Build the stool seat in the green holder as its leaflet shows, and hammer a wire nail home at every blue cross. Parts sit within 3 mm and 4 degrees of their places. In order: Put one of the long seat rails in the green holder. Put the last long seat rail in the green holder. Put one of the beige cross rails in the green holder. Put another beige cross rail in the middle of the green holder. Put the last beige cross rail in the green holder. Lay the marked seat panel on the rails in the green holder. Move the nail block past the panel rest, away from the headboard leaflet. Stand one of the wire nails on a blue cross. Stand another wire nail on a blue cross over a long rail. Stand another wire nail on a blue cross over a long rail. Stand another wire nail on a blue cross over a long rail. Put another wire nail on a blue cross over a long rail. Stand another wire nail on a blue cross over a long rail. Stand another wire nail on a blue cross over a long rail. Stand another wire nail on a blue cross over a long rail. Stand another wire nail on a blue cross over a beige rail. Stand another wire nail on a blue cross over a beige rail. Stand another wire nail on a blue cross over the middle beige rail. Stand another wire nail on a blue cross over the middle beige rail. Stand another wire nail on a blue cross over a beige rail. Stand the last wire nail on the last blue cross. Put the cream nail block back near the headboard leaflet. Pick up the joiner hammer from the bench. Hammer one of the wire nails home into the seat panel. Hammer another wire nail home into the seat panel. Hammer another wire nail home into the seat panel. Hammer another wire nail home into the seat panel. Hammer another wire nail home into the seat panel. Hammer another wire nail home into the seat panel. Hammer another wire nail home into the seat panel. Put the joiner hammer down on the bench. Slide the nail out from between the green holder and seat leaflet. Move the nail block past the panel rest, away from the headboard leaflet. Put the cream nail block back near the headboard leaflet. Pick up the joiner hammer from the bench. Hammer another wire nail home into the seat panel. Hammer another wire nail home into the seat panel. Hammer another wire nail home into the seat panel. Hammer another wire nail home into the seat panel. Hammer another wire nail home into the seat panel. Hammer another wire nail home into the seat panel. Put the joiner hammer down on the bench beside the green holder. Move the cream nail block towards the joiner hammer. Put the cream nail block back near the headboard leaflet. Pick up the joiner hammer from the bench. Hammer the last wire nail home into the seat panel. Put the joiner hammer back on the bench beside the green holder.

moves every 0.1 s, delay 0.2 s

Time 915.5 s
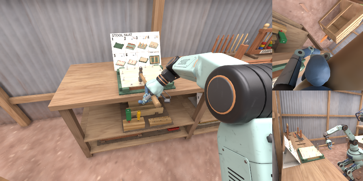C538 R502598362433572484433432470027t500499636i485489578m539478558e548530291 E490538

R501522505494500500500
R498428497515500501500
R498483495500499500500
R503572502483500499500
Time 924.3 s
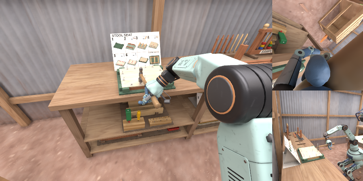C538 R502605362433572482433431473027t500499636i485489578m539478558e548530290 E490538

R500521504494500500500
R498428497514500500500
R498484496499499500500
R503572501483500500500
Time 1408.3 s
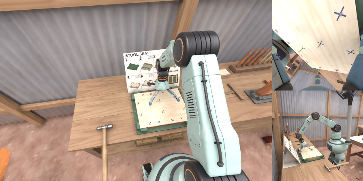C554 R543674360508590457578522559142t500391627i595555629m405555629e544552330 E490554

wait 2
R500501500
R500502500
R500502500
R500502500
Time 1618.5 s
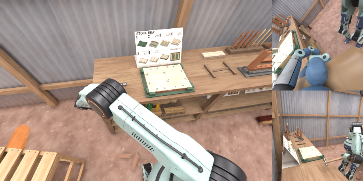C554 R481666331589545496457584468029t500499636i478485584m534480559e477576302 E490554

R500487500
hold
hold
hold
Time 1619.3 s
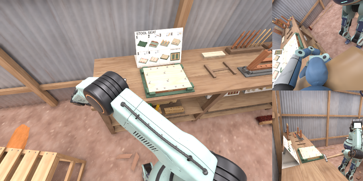C554 R481657331590544496457585469029t500499636i478485584m534480559e479569301 E490554

R500500500504500501500
Ri535528437
R499499500
R500498500
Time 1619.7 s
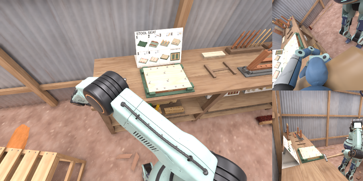C554 R481657331589545497456585470029t500499636i478485584m534480559e479568301 E490554

R501496501503501502500
R501492502503502505500
R502488504503502507500
R503486504503502508500
R504484505503501510500
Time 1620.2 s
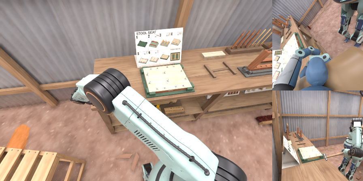C554 R481655332587549495452583471029t500499636i478485584m534480559e480566301 E490554

R504481506503500512500
R503479506503499514500
R503478507502497516500
R504477507502495518500
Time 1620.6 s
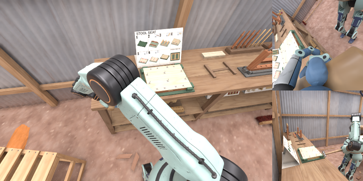C554 R483649334580559494442576471029t500499636i478485584m534480559e486554301 E490554

R503475507502492520500
R503473508500489522500
R503472508499486524500
R504471509497483526500i535527436
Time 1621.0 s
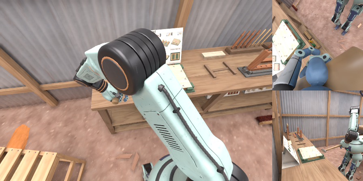C554 R484639337559580499425555463029t500499636i478485584m534480559e498536297 E490554

R503470509496481526500
R503472508495482524500
R503473507494483521500
R503475508493483519500
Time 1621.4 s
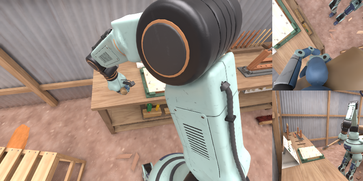C554 R484629341530595502423526442029t500499636i478485585m534480559e516519290 E490554

R503475508492484518500
R503474508491484517500
R503471508490483517500
R504467509488482517500
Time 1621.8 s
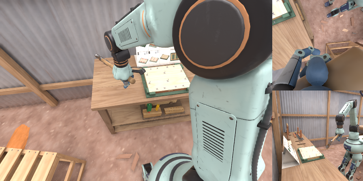C554 R485617344501599490439492421029t500499636i478486585m534480559e528514287 E490554

R505464510487482516500
R506464510487484514500
R506466508489487512500
R505468507490489510500
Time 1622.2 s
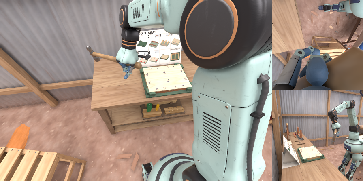C554 R486602347485593468467464413029t500499636i478485585m534480559e532515292 E490554

R505472505492491507500
R505476504494493506500
R504480504495495505500
R503485502497497504500
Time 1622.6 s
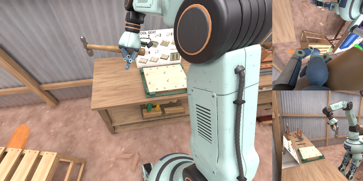C554 R489589349483585451485448416029t500499636i478485585m534480559e532520300 E490554

R502490501498498504500
hold
R500498501
hold
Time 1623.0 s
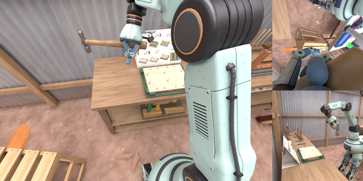C554 R490583350482582445490443418029t500499636i478485585m534480559e532523304 E490554

hold
Ri534527436
B500499500
B501497500
B502495500
B503492500
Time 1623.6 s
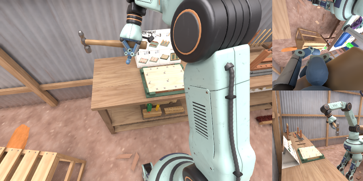C554 R490583350482582445490443419029t500499636i478485585m534480559e532523304 E490554

B503489500
R501499500501499503500 B504487500
B505485500
R500499501501500504500 B505482500
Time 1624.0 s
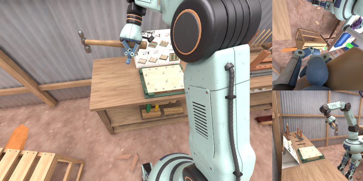C554 R490583350483582445490443419029t500499636i478485585m534480559e532523304 E490554

B506480500
B507478499
B507476499
B508474500
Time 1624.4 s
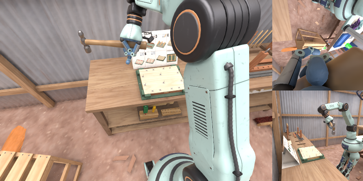C554 R490584350482581444491442419029t500499636i478485585m534480559e532523304 E490554

R501498500 B509472500
B509470500
B509469500
B510468500
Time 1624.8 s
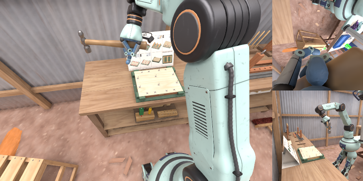C554 R490584350482581444491442419029t500499636i478485585m534480559e532523304 E490554

B511466499
B511465499
B511463500
R501499500501500503500 B511462500
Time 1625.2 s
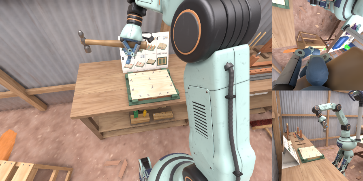C554 R490583350482581444491442419029t500499636i478485585m534480559e532523304 E490554

B512462500
B512462499
R500498501 B512461499
B512460500
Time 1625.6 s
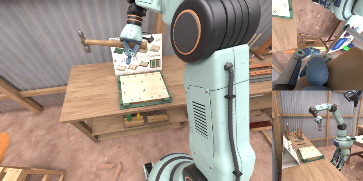C554 R490584350481581444491442419029t500499636i478485585m534480559e532523305 E490554

B512460500
B512460499
B512460499
B512461500
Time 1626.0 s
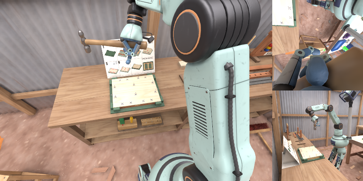C554 R490583350481581444491442419029t500499636i478485585m534480559e532523304 E490554

B512462500
B512462500
B512462500
B512463499
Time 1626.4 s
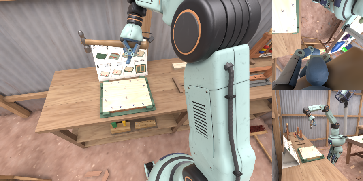C554 R490583350481581444491442419029t500499636i478485585m534480559e532523304 E490554

B511464499
B510465500
B510467500
B510469500
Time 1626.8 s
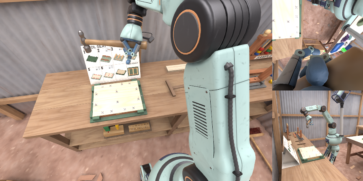C554 R490584350481581444491442419029t500499636i478485585m534480559e532523304 E490554

Ri535527436 B509470500
B508472500
B508474499
B508476499
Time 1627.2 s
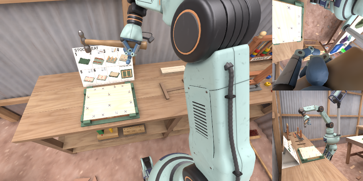C554 R490584350481581444491442419029t500499636i478485585m534480559e532523304 E490554

B507478500
B506480500
B505482500
B505484500
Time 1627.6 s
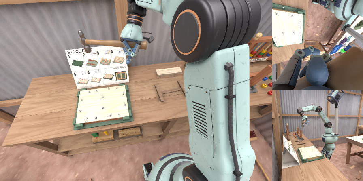C554 R490584350481581444491442419029t500499636i478485585m534480559e532523304 E490554

B504486500
B503489500
B503492500
B502494500
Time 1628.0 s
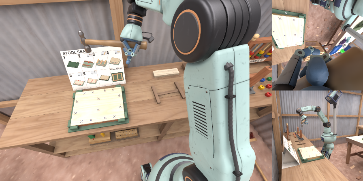C554 R490583350481581444491442419029t500499636i478485585m534480559e532523304 E490554

B501496500
hold
hold
hold
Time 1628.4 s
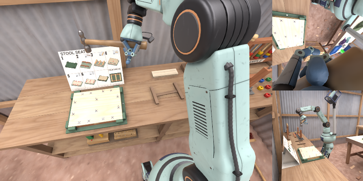C554 R490584350481581444491442419029t500499636i478485585m534480559e532523304 E490554

hold
hold
hold
R500501500
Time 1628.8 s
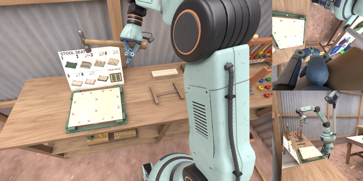C554 R490583350481581444491442419029t500499636i478485584m534480559e532523304 E490554

R500505499e500507500
R501509499e500514500
R501513498501500502500e500521500
R500513498e500522499
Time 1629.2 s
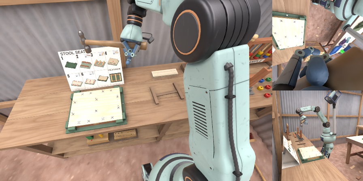C554 R490584350481580444491442419029t500499636i478485584m534480559e532524304 E490554

R500520501e500527499
R500523501e501529499
R500525500e501528500
R500523500e501526500
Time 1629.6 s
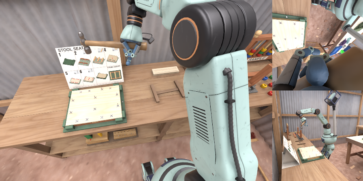C554 R490584349482580443491441420029t500499636i478485584m534480559e532526303 E490554

R500522501e501525500
R500522501e501524500
R501520501e501523500
R501519501e501522499
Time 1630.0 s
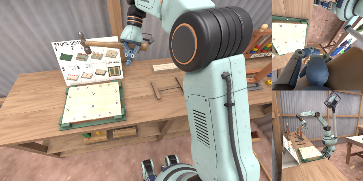C554 R490584349482580443491441420029t500499636i478485584m534480559e532528303 E490554

R500520500e501521499
R500520500e501520499
R500521501502500503500e501521500
R500521501e501520500
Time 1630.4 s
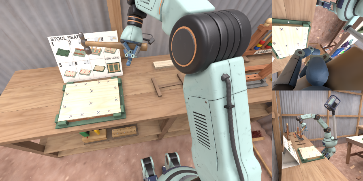C554 R490584348482580443491441420029t500499636i478485584m534480559e532529303 E490554

R500522500e501520500
R500521500e501520500
R500523501e501521500
R500522501e501520501
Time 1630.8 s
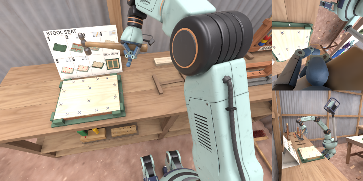C554 R490585347482580443491441420029t500499636i478485584m534480559e532529301 E490554

R500521501e501520500
R500521500e501520500
R501521500e501519500
R501522501e501520500
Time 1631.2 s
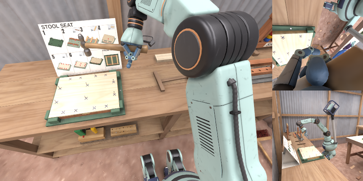C554 R491584345482580443491441420029t500499636i478485584m534480559e533528299 E490554

R500521501e501520500
R500519500e501518500
R500519499e501517499
R500518499e501517499
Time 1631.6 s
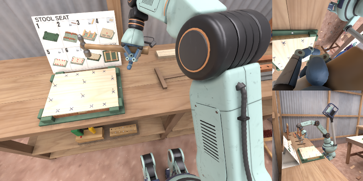C554 R491583342482580443491441420029t500499636i478485584m534480559e534526296 E490554

R500515499e502516499
R501511499e501511499
R501506500
R500503500
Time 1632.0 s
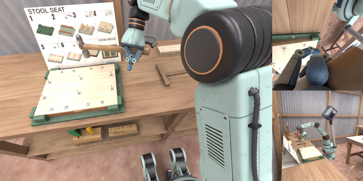C554 R492581338482580443491441420029t500499636i478485584m534480559e535524293 E490554

hold
hold
hold
hold
